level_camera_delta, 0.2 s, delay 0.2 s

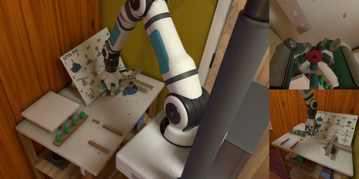R -70 840 957, -1 100 -1, -37 -1 -93, 28, tips 0 -21 146, 21 -7 146, 13 18 146, -14 18 146, -20 -6 146. Base. Camera 952, 4 65 76, 100 -7 0

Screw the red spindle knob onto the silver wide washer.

R560480600501471500485t500523485i469513477m480473476r522474477l532507477 B500500500
